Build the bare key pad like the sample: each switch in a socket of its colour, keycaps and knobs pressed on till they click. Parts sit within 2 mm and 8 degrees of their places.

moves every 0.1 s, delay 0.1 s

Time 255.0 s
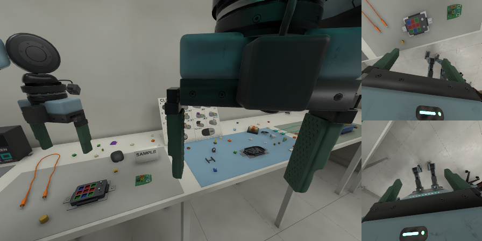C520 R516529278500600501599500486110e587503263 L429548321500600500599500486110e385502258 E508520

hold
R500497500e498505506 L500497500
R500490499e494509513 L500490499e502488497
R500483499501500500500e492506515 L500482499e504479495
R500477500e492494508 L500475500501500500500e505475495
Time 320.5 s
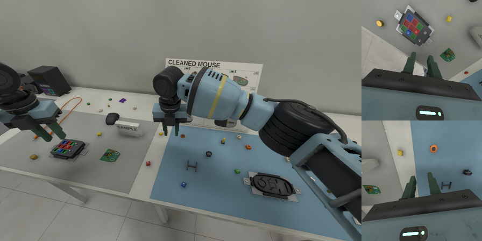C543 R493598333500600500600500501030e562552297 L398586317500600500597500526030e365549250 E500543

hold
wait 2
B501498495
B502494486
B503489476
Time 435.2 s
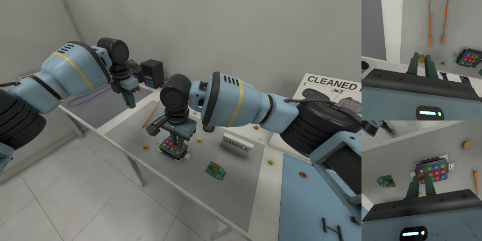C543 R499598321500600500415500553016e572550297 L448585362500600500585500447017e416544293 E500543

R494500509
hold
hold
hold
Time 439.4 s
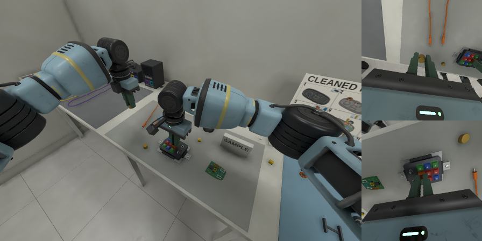C543 R497606327500600500415500553001e568554297 L448585362500600500585500447017e416544293 E500543

hold
R500503500
R500507500
R500509500
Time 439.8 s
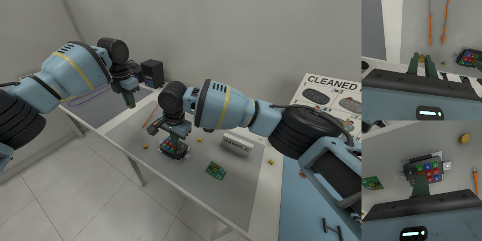C543 R497607327500600500415500553000e568554297 L448585362500600500585500447017e416544293 E500543

R500511499
R500514500
R500515500e499503500
R500516500
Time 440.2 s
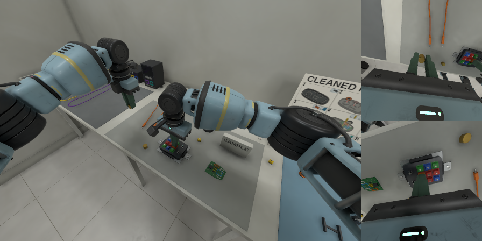C543 R497607328500600501415500553000e568555298 L448585362500600500585500447017e416544294 E500543

hold
hold
hold
R501502501 L500501502500500500492
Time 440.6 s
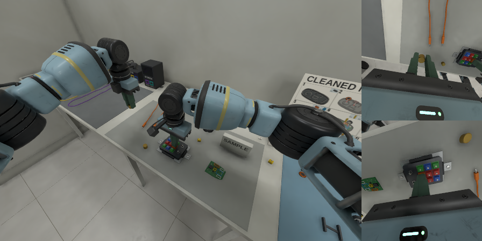C543 R497607328500600501415500553000e568554298 L448585362500600500585500447017e416544294 E500543

R504489503499502500530 L501501501500499500500
R516477509500513500500 L509502495500492500500
R530473515500525500500 L520503486500483500500
R543483521500531500500 L531507480500475500500
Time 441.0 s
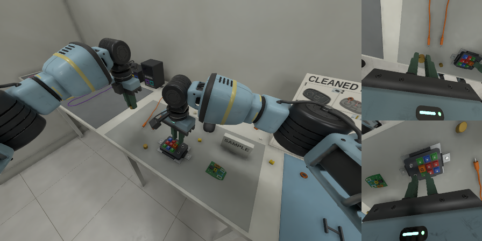C543 R502601330501600501424500564028e571552297 L451586360500600500589500454017e416544293 E500543

R550494526500531500500 L537509477500470500500
R553499529500531500500e532498494 L541511474500467499500
R553500528500531500500e527496495 L543510472500466499500
R553499526500531500500e526497493 L545511470499466499500e513509503
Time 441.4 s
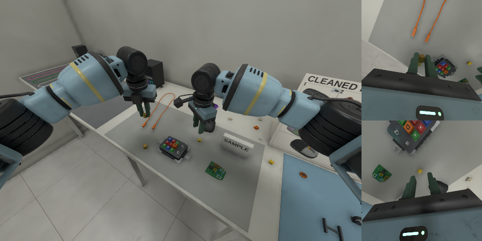C543 R523598341500600501462499592030e584550295 L468590350500600501600500498017e416549293 E500543

R554500524500531500500e524499493 L545511471499467500500e516508503
R556500522500531500500e524500492 L545511471500467500500
R557500518500531500500e524498492 L544511472500466499500
R557500515500531500500 L539509475500466499500
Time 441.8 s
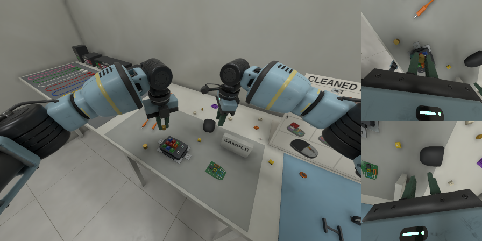C543 R547598351500600501508499600030e595550292 L487594337499600501589500547017e423553295 E500543

R558500515500531500500 L533508478500467500500
R557500515500530500500 L526505483500472500500
R556500514499530499500 L519505488500479500500
R550500512499531499500 L509502494500488499500
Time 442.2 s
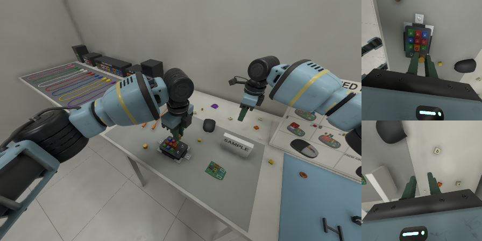C543 R573597358500600500553500585030e605549288 L501597328499600500559500580017e432557296 E500543

R543500511500530500500
R533500509501525500500
R524500506501519500500e502495500 L500501500
R513500503500511500500
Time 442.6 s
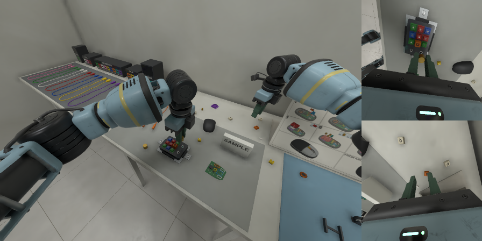C543 R590597362500600500583500556030e607549287 L502598327500600500554499584017e433558295 E500543

hold
hold
hold
hold
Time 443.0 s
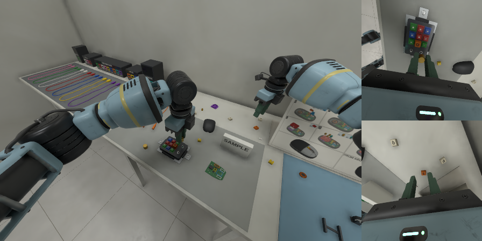C543 R592598363500600500586500551030e607548287 L502598327500600500554499584017e434559295 E500543

R499502498501511497503 L502512499
R497504495503523495500 L504522498
R494506492504532493500 L503519498
R494507490506539492500 L501510499
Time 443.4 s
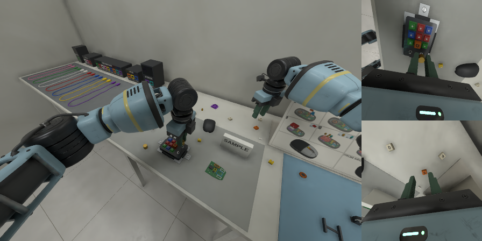C543 R591599361506600503595494530033e609549286 L503604327500600500554500584017e434561295 E500543

R495510490508543493500
R497513491510544493500e506505496
R501515495512544494500e503504499 L500500501
R504515499513543494500
